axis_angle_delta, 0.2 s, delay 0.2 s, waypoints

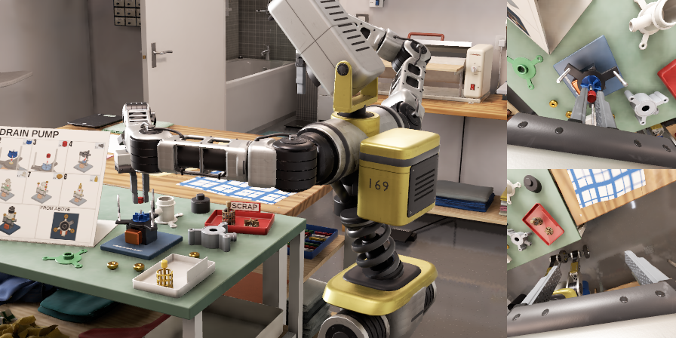R 369 -350 359, 0 0 -100, 0 -100 0, 110. L 557 139 128, -1 0 -100, -53 -85 0, 15. Base. Camera -723 1377 704, 58 -77 -27, -80 -60 0

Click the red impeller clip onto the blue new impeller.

right position: -0.1 -0.1 0.0
left position: 0.0 0.0 -2.2; rotation: 0.43 -0.38 0.82 0.5; gripper: 0.0
base: 0.0 0.0 0.0
